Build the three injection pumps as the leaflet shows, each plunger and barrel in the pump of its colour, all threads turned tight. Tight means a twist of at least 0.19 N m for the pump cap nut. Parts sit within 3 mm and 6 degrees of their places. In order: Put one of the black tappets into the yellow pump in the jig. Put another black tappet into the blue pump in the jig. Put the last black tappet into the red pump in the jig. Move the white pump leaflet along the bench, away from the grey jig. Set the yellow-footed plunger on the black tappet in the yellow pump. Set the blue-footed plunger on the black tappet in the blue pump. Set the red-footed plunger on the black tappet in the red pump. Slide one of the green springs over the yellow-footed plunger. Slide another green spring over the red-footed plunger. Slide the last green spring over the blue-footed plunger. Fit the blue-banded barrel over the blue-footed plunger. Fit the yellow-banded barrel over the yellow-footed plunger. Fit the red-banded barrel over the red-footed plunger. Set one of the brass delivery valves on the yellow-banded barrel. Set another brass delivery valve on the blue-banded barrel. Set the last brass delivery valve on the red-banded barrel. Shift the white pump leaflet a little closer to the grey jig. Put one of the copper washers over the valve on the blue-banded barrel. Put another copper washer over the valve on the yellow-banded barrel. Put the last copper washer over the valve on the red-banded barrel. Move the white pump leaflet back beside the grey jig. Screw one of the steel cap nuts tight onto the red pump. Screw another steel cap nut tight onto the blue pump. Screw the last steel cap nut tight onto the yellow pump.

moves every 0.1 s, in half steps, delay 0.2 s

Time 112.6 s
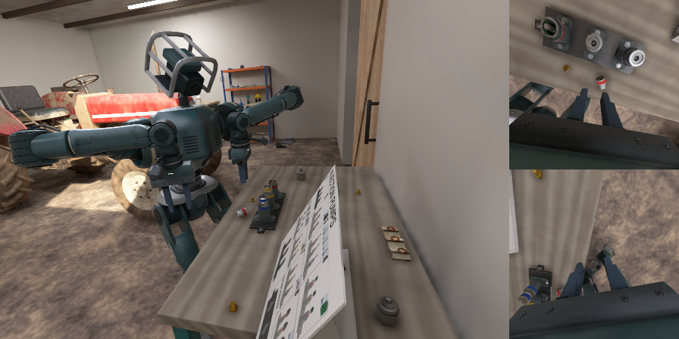C520 R440584403500600500402500481038e366529393 L483590460500600500483500401025e536525513

B500479514
B500476517
B499473519
L500500500 B499471520
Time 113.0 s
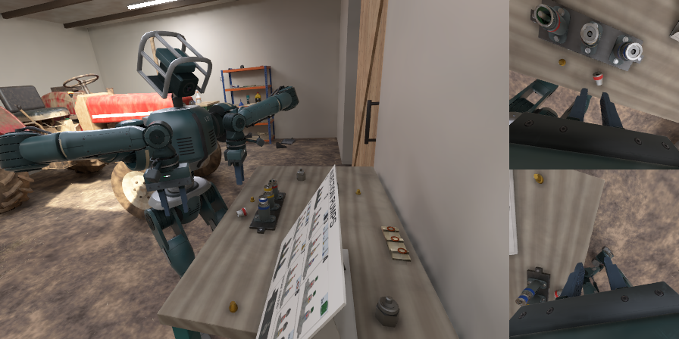C520 R438584398500600500403500477038e365529385 L479590456500600500487500401025e530525511

B499468521
B499467522
B499466524
B500464525
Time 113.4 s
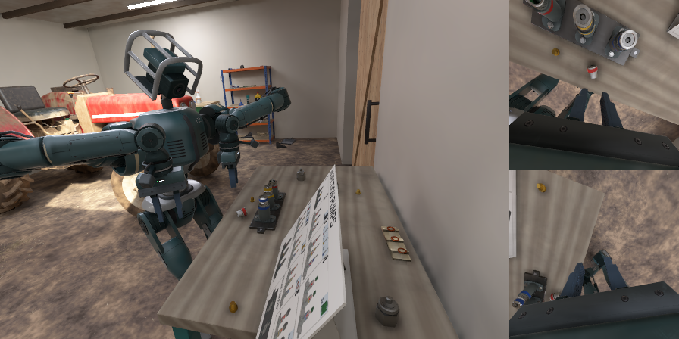C520 R436584391500600500404500471038e363529372 L474590451500600500493500400025e521525509

B500462526
B499461526
B499461527
B499461527
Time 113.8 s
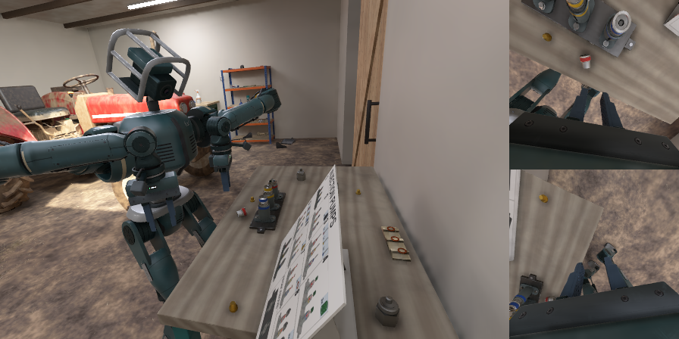C520 R435584381500600500407500464038e363529356 L468590444500600500500500400025e510525505

B499460527
B499460527
B500461527
R500500500 B500461527
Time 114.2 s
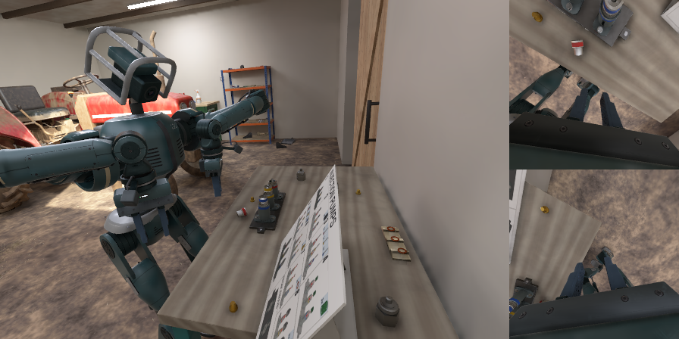C520 R433584370500600500410500457038e364529340 L461590436500600500508500400025e498525500

B499462526
B499463525
B499465525
B500467523
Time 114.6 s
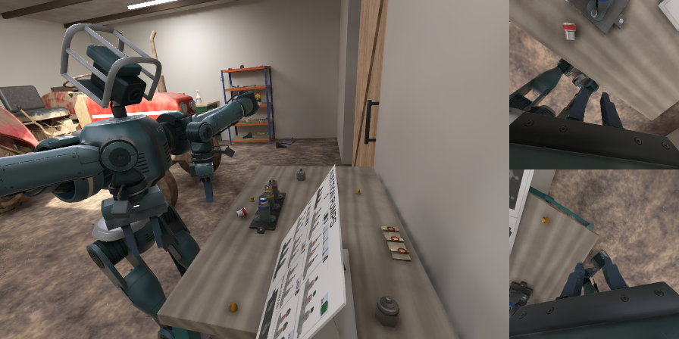C520 R433584358500600500414500449038e367529324 L455590426500600500517500402025e487525494

B499468522
B499470521
B499472519
B500475517
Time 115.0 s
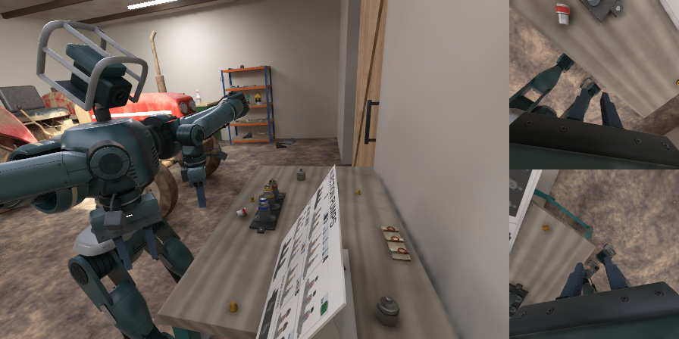C520 R434584350500600500417500444038e370529311 L452590420500600500523500403025e479525489

B500478515
B499480514
B499483512
B499486509
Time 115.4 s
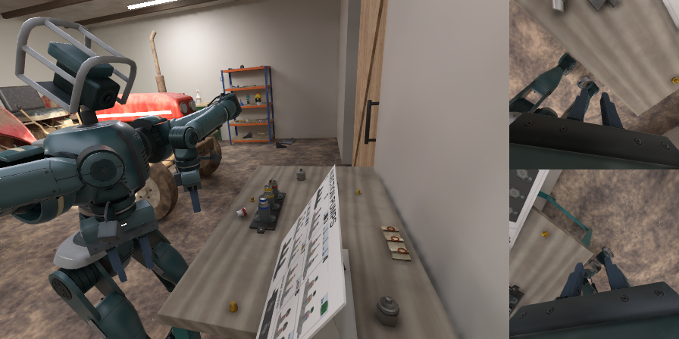C520 R435584344500600500420500440038e373529302 L449590414500600500528500404025e473525484

B500489507
B500493505
B500496503
hold
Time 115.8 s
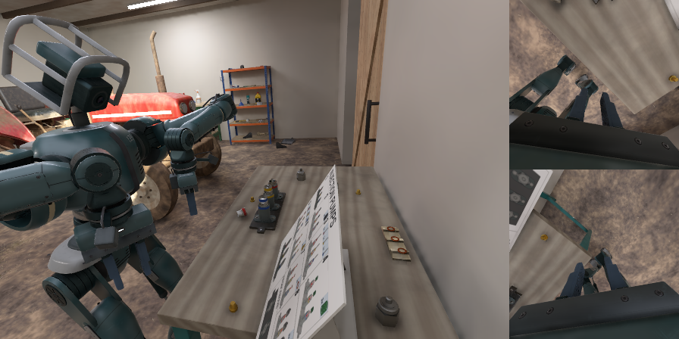C520 R435584340500600500422500438038e374529297 L448590411500600500531500405025e470525482

hold
hold
L510500514501474502525
L520500528499448502500
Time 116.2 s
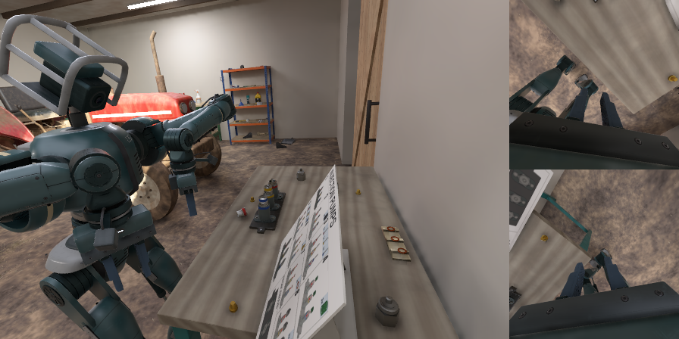C520 R435584340500600500422500437038e374529297 L447590410500600500531500405025e470525482

L527500538499430502500
L533500543499422502500
L533500545499418502500e490492561
L533502543497418503500e485492560
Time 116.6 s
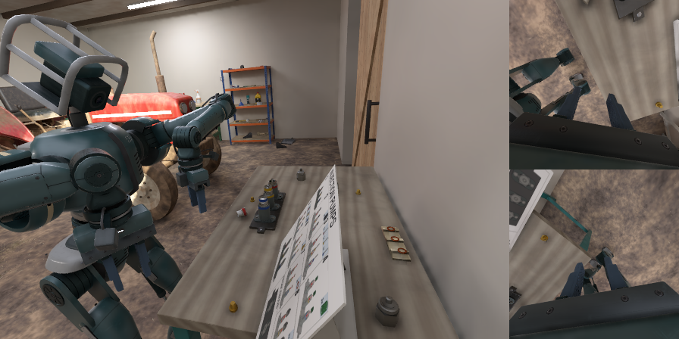C520 R435584340500600500422500437038e374529297 L453590418499600499571500430050e469525492

L533502543497418503500
L533504543499418502500
L533504545498418501500
L535506544498416501500
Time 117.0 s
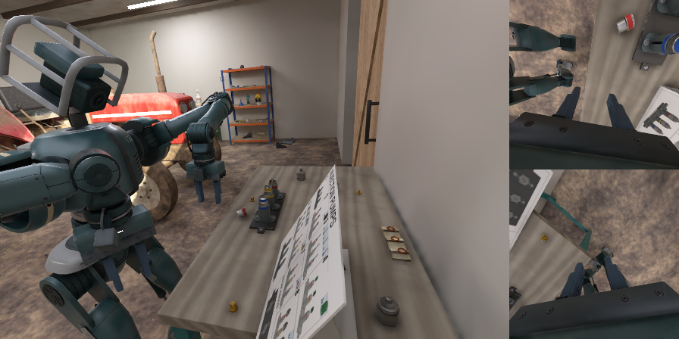C520 R435584340500600500422500437038e374530297 L461590429499600495600500491050e466524505

L534506542498418499500e480498549
L534510542498418499500e481498543
L534510542498418499500e480502541
L535512544498416499500e481506538
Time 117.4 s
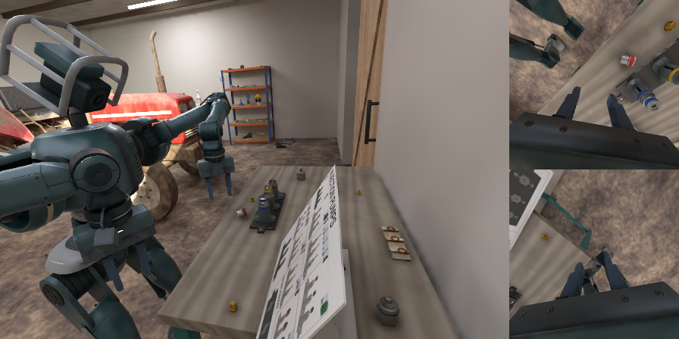C520 R435584340500600500422500437038e374529297 L467592437503600494590500543050e462525515

L533514543498418499500e482506534
L533518543499418496500
L533524543499416496500
L530528540499418498500
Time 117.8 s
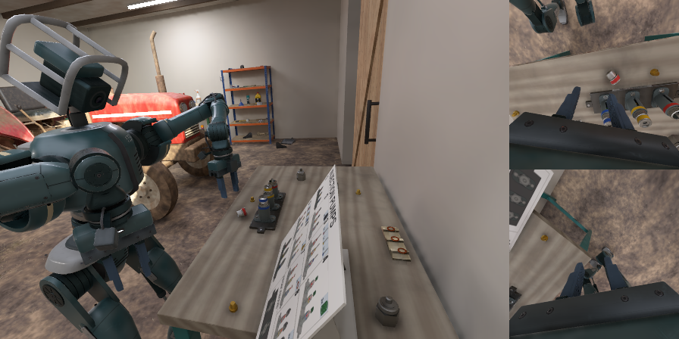C520 R435584340500600500422500437038e374529297 L475595447509599495548500587050e458526523

L527534536499418498500
L523540531501420496500e502506499
L514542519501432498500
L505538509501450498500
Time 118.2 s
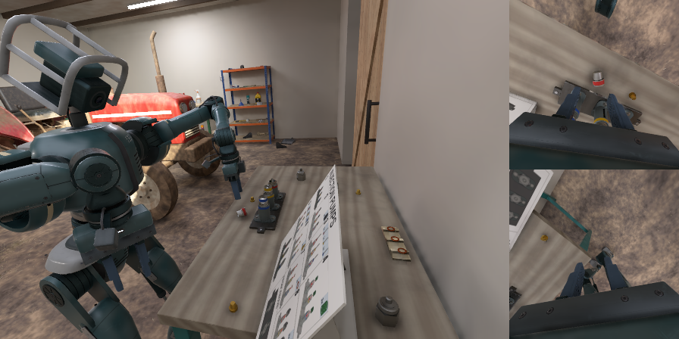C520 R435584340500600500422500437038e374529297 L480602455513599501490500599050e457529525

L501524504502474499500
L500508500500492500500
L500500500
hold
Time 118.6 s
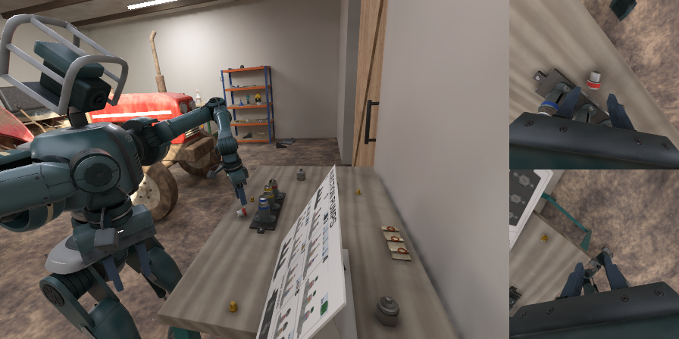C520 R435584340500600500422500437038e374529297 L481608456513599505467500594050e458530524

L500502500
L502514499
L504528501
L506540500
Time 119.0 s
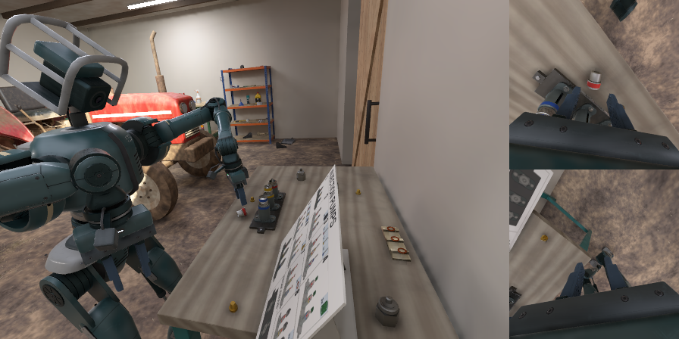C520 R435584340500600500422500437038e374529297 L481609456513599504467500594050e459531524

L506546500500498500500
L504538501
L504526501
L502520499
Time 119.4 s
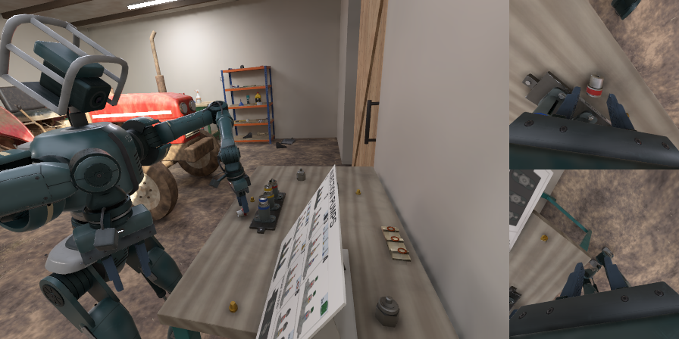C520 R435584340500600500422500437038e374529297 L483617456513599505466500594050e461535522

L502518499500500500474
L500512500
hold
hold
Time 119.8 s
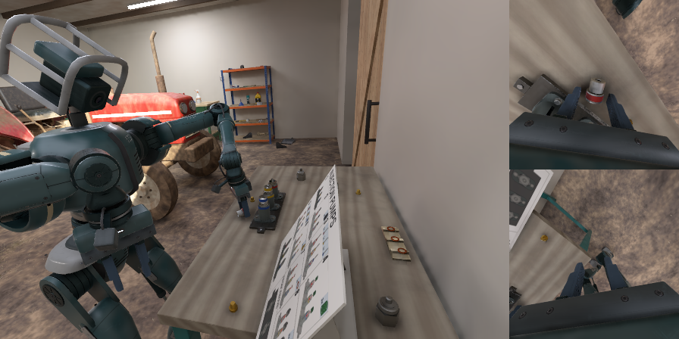C520 R435584340500600500422500437038e374529297 L483621456513599505466500594039e461537521

hold
hold
L500496500
L500478500e496484501
L502456499501504498500
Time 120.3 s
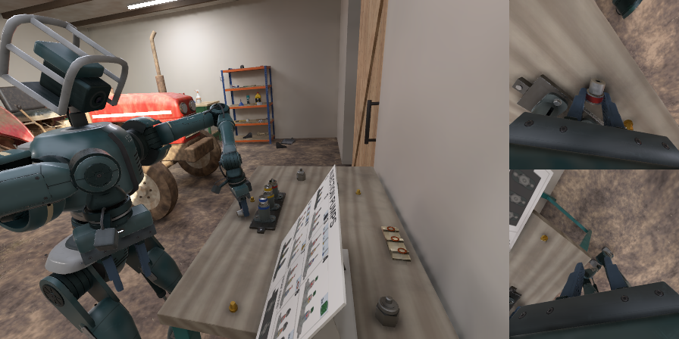C520 R435584340500600500422500437038e374529297 L483621456513599505466500594029e461536521

L504426501505514486500
L509404502506526476500
L511390503506534469500e468454525
L514388505506538467500e461458531
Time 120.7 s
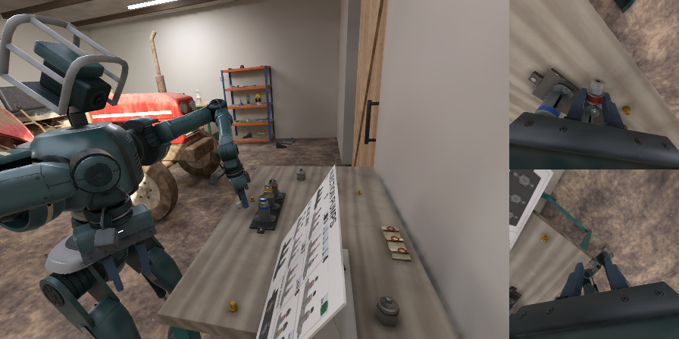C520 R435584340500600500422500437038e374529297 L484606456523597505476500597029e458530524

L516388504503538466500e457470539
L518386505501538465500e453484546
L521388509497538466500e446498554
L524388512494538464500e441512558
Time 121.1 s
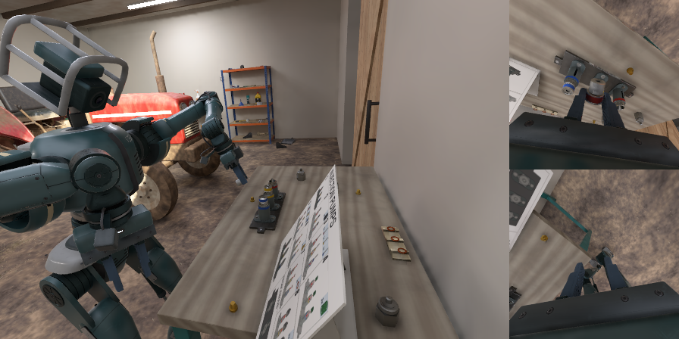C520 R435584340500600500422500437038e374529297 L487579458549587496508500600029e449523532

L527388515492538465500
L531390521490538465500
L539396529489536466500
L545406537487538466500
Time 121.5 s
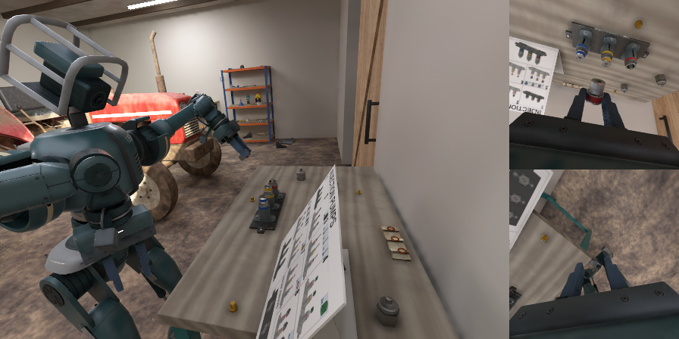C520 R435584340500600500422500437038e374529297 L492558461564574478532500595029e436529545

L553436550483538469500
L560470560481538470500
L555516557480536472500
L544552548478536473500
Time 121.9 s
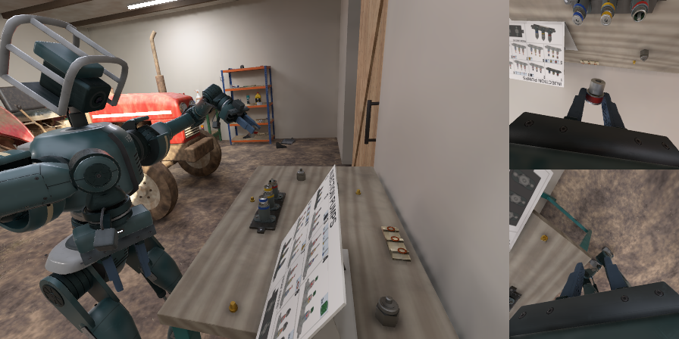C520 R435584340500600500422500437038e374529297 L503544471569554451558501582029e423544554

L530568533479532477500
L518568522482528480500e470542504
L512564513483524484500
L508556508484522486500
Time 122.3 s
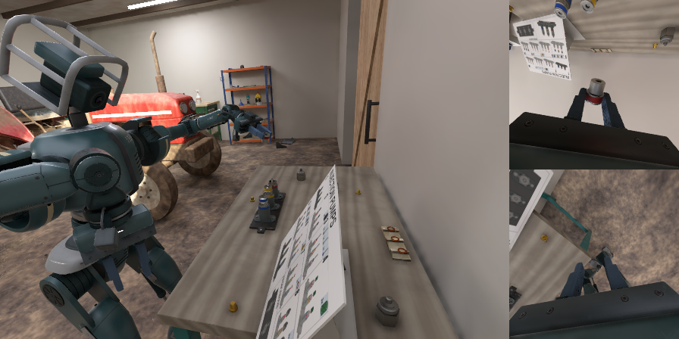C520 R435584340500600500422500437038e374529297 L510557479561534428576501565029e413556557

L504554505487520489500
L500548500487520489500
L500550500487520491500
L499550502487518491500
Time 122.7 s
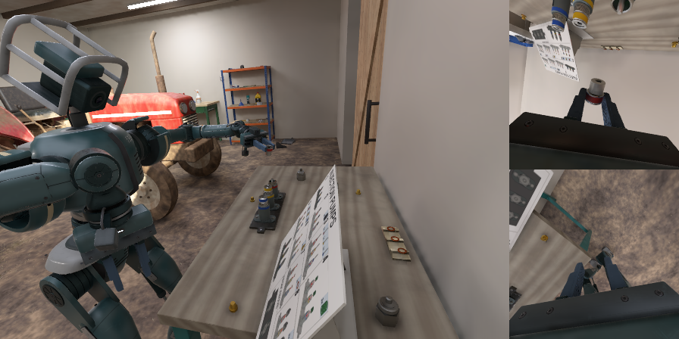C520 R435584340500600500422500437038e374529297 L511569481551520417585501553029e413560556

L496552501486518494500
L498550501484518494500
L500546500485518492500
L501546502488512493500
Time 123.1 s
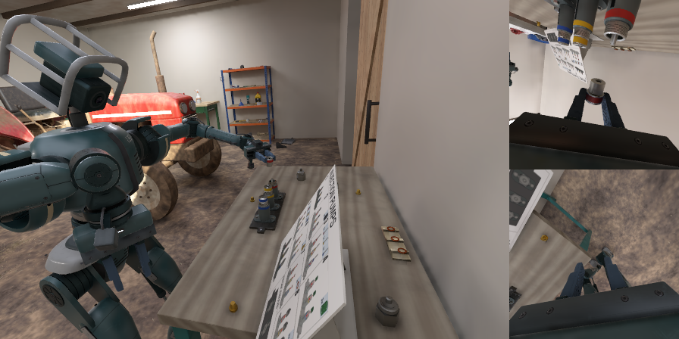C520 R435584340500600500422500437038e374529297 L511580481540508409592501540029e422550554

L500540500491506496500
L498524501
hold
L500498500e499504502
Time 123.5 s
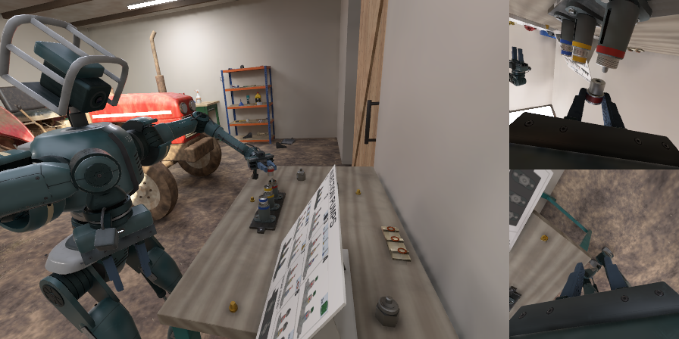C520 R435584340500600500422500437038e374529297 L511588481534500406594500534029e432547550

Le499504502
L500498500500502500500
L500500500
hold
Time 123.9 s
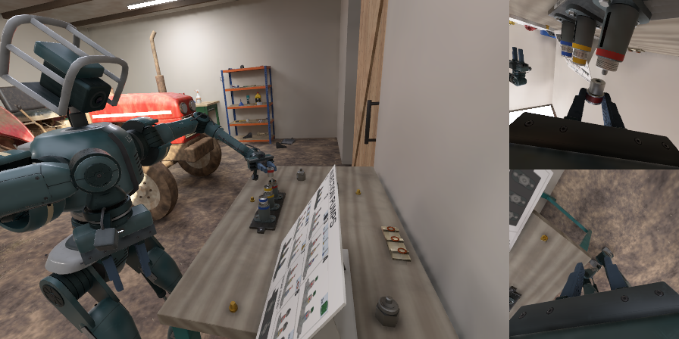C520 R435584340500600500422500437038e374529297 L511588481534500406594500534029e431547550

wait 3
L498498499
hold
L498500501
hold
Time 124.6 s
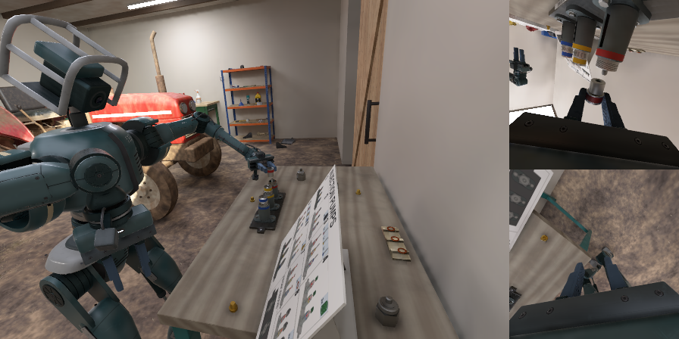C520 R435584340500600500422500437038e374529297 L511588481533500406594500533029e431547550

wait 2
L502502499
L504506499
L506508498
L508508500e508504498
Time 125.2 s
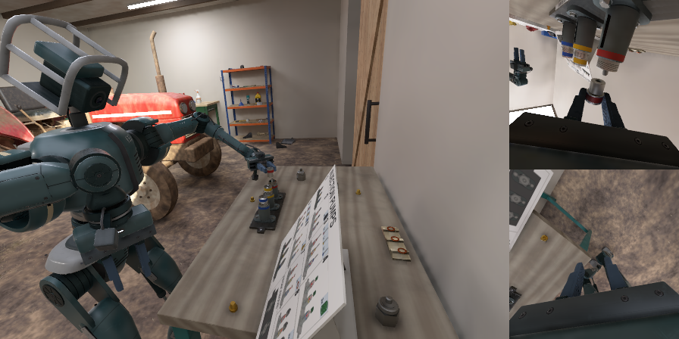C520 R435584340500600500422500437038e374529297 L511589481533500406594500533029e432547550

L508508500
L504510501
L502510499
L500512500
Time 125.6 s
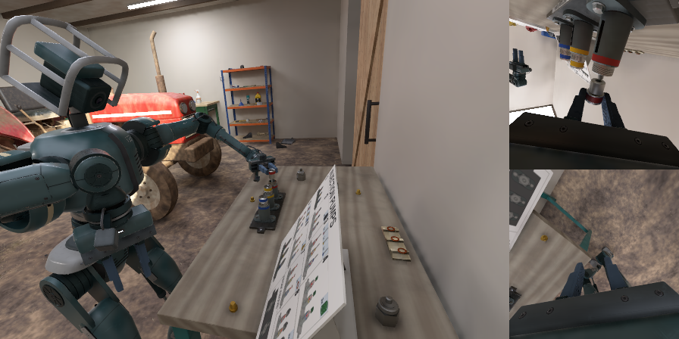C520 R435584340500600500422500437038e374530297 L513591481533500406594500533029e434548549

L500510500
Re500498500 L501510502e500508500
L500510500e501510498
L500512500e501506498
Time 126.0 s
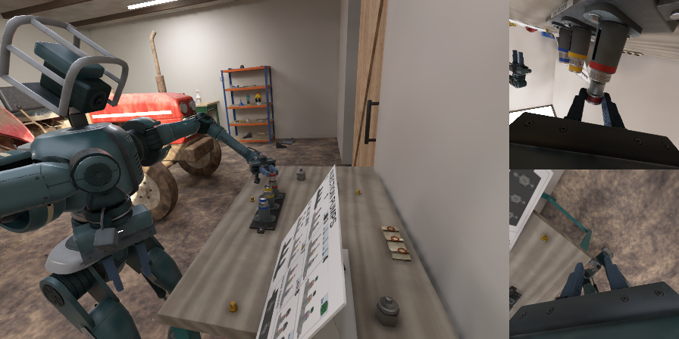C520 R435584340500600500422500437038e374530297 L513593481533500406594500533029e435549548

L500512500e503504497
L500512500e503504497
L500510500e503504497
L500510500e503504497
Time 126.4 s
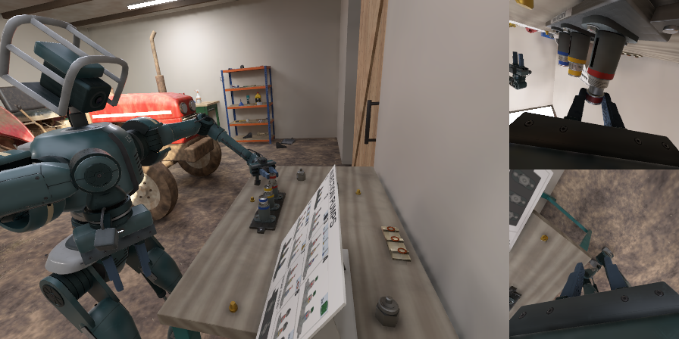C520 R435584340500600500422500437038e374530297 L513596481533500406594500533029e436550548

L500512500e503504497
L500510500e499506498
hold
hold
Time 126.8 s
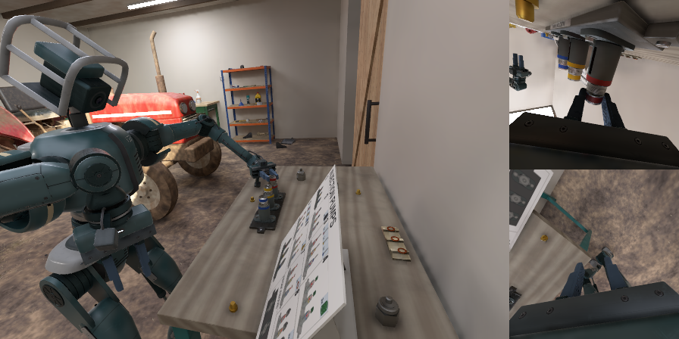C520 R435584340500600500422500437038e374530297 L513598481533500406594500533029e437551547

hold
L500500500500500500513
hold
hold
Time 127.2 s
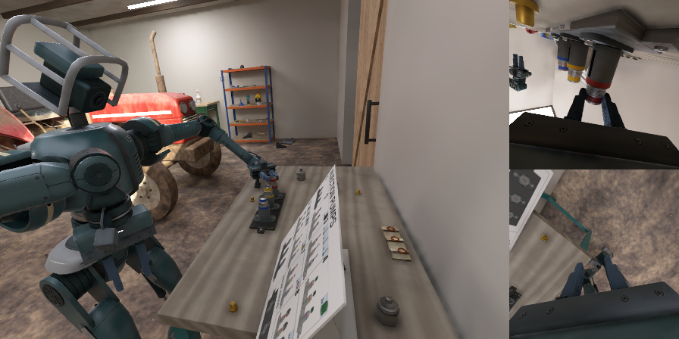C520 R435584340500600500422500437038e374529297 L513598481533500406594500533030e437551547

hold
L500494500
L500476500
L499462498507500502500
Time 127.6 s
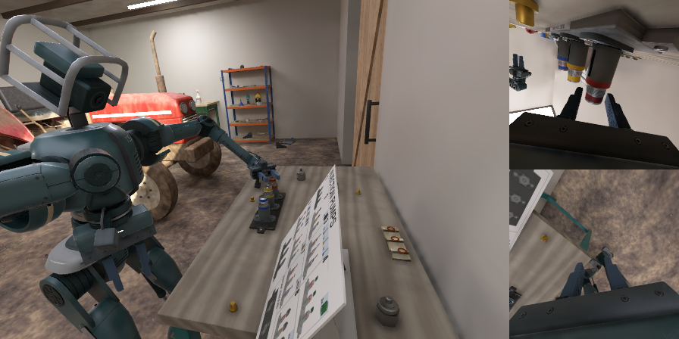C520 R435584340500600500422500437038e374529297 L513598481533500406594500533042e437551547

L497462497521500507500e454492523
L493466496532500510500
L488468495536500511500
L484470494536500511500
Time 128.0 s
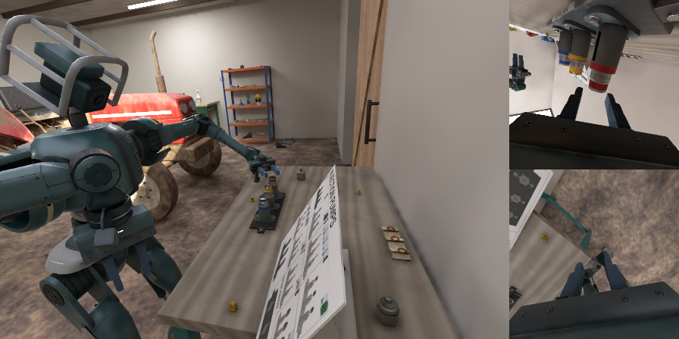C520 R435584340500600500422500437038e374530297 L512591480533511406594500533042e429550552

L477476492537500513500
L470482490537500513500
L468484488537502513500
L466488489537502513500
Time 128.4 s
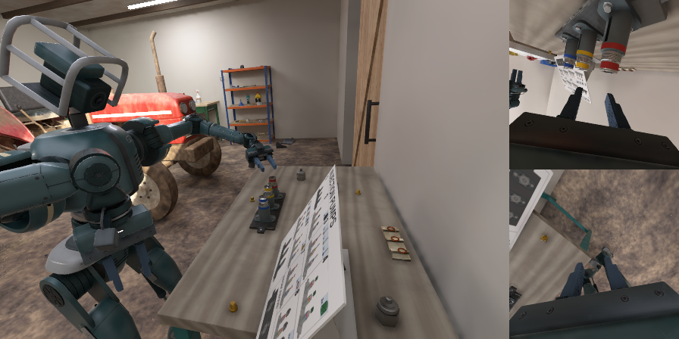C520 R435584340500600500422500437038e374530297 L507585479531541414594499533042e421550555

L464494489537500513500
L461496488537500513500
L461496488537500513500
L461498488537500515500
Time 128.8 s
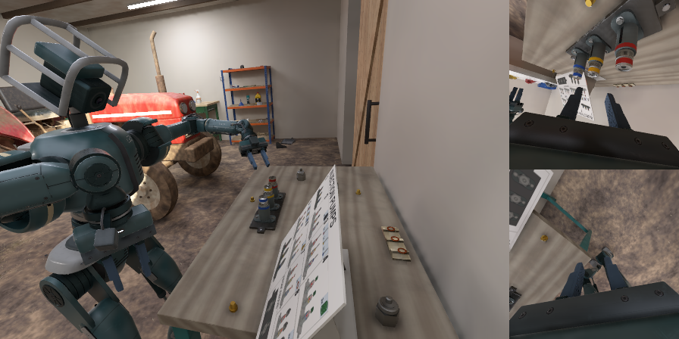C520 R435584340500600500422500437038e374530297 L500583476526563427594499533042e421549555

L460502490537500515500
L460502490537500513500
L460502490537500513500
L458502489537500513500
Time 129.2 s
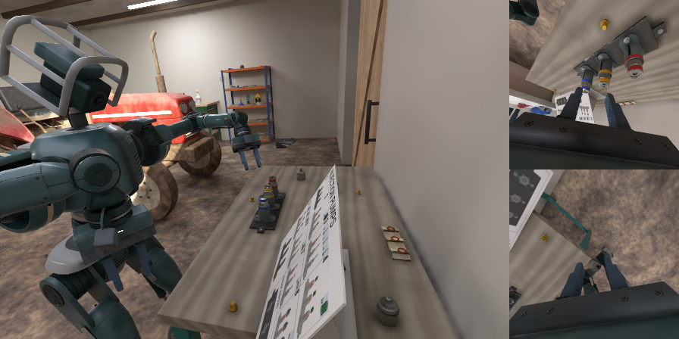C520 R435584340500600500422500437038e374530297 L492583474519583447594500533042e426546553

L458502489537500513500
L458504491537500513500
L458504491535500513500
L460504490535500513500
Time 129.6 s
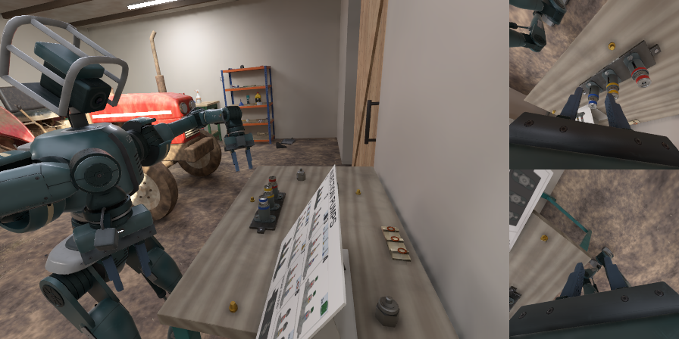C520 R435584340500600500422500437038e374530297 L483583472511595472594499534042e435540548

L462504492535500513500
L469504494528500511500
L483502498
hold
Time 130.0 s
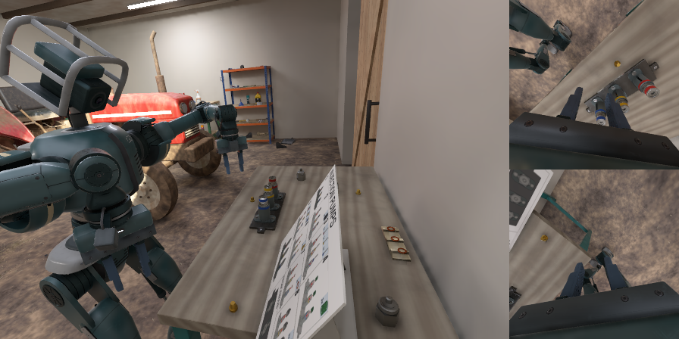C520 R435584340500600500422500437038e374530297 L474584469501600499594500534042e444533540

L498500501500502500500
hold
L501500498500500500500
B501502499
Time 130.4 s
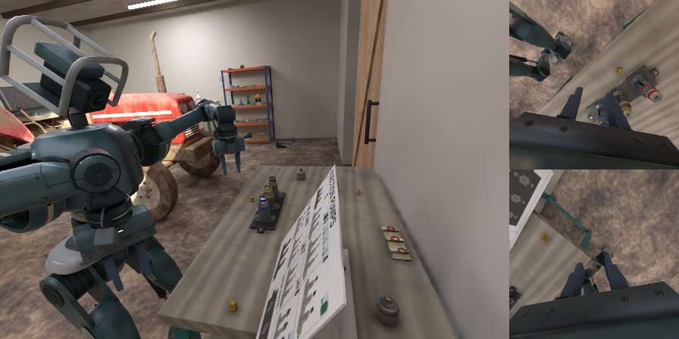C520 R435584340500600500422500437038e374530297 L473584469500600500594500533042e445533539

B502506498
B503510496
L501502502 B503513495
B504517494
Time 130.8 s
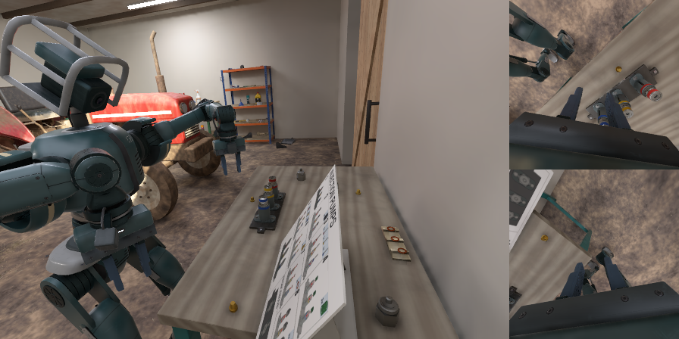C520 R436584341500600500422500438038e375530299 L474584470500600500594500533042e447533541

B506520493
B507523491
B507525490
B508528489
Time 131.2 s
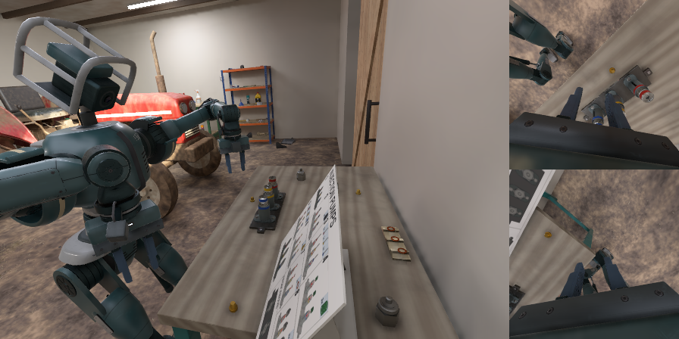C520 R439584347500600500420500440038e376530306 L480584476500600500595500531042e454533546

B509531488
B510533487
B510534486
B510535486
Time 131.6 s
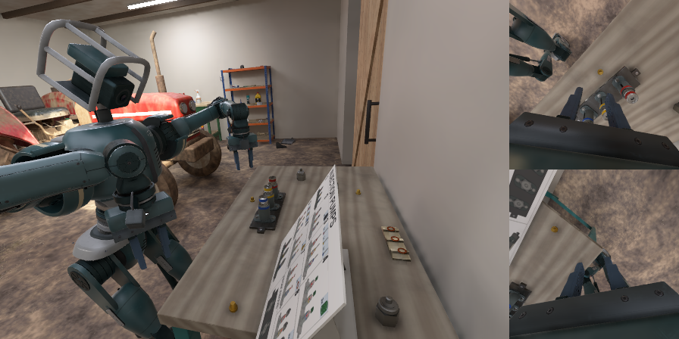C520 R442584355500600500419500442038e379530317 L488584482500600500596500528042e465533555

B511537486
B511539485
B511539485
B511539485
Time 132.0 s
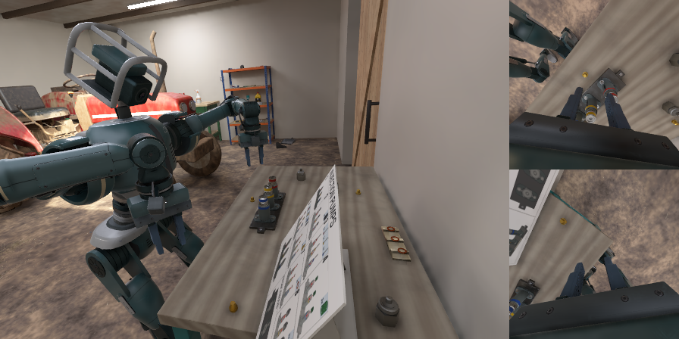C520 R448584365500600500416500445038e383530331 L499584490500600500597500524042e480533564

B512539485
B512539484
B511538485
B511538485
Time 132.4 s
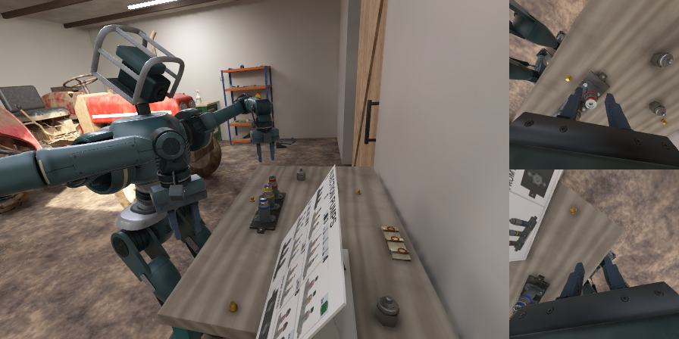C520 R454584376500600500414500449038e388530344 L511584499500600500598500519042e495533573

B511536486
B510534487
B509533488
B509531488
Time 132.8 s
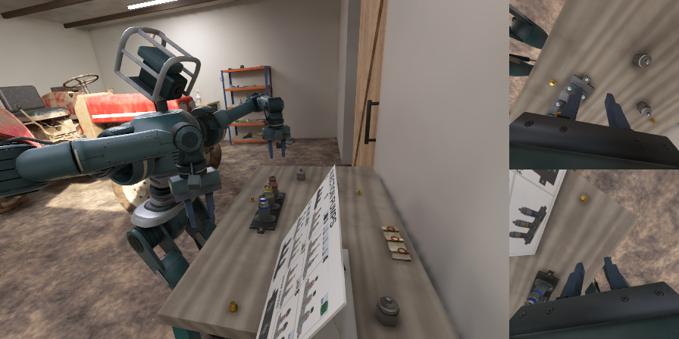C520 R462584388500600500411500454038e394530357 L525584507500600500599500515042e510533582

B508528489
B507525490
B506522491
B506520492
